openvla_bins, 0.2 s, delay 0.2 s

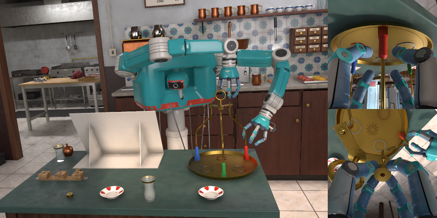R 287 -60 1349, 7 98 21, 97 -1 -25, 19, tips 0 -17 123, 17 0 123, 0 15 124, -15 0 123. L 407 147 1443, -52 85 -7, 82 47 -33, 42, tips 0 28 123, 27 0 123, 0 -28 123, -27 0 123. Base. Camera 575, -7 -97 -22

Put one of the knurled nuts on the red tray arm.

128 131 128 128 128 128 8 128 128 128 128 128 128 128 128 128 128 128 128 123 139 128 129 128 127 85 128 128 128 128 128 128 128 128 128 128 128 128 128 128 128
